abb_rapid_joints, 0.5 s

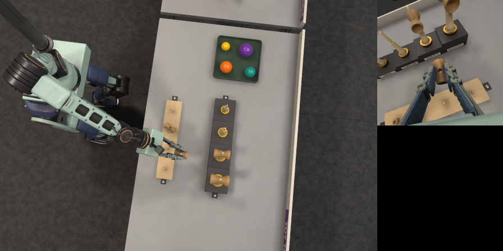R joints 59 20 29 122 -96 -9 -108, 551 -246 130, 68 -9 -72, -13 -99 0, 21. Torso joints 290. Base. Camera 609 -371 1499, -3 17 -98, 99 13 0
MoveAbsJ [59.4,20.3,29.5,121.6,-96.0,-8.9,-108.0], vmax, fine, tool0;
g_MoveTo 20.7;
Set_torso [290.0];
Set_base [0.0,0.0,0.0];

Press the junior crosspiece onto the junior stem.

MoveAbsJ [26.0,17.6,5.4,110.7,-132.4,-14.8,-60.6], vmax, fine, tool0;
g_MoveTo 0.0;
Set_base [-0.1,-0.1,0.0];
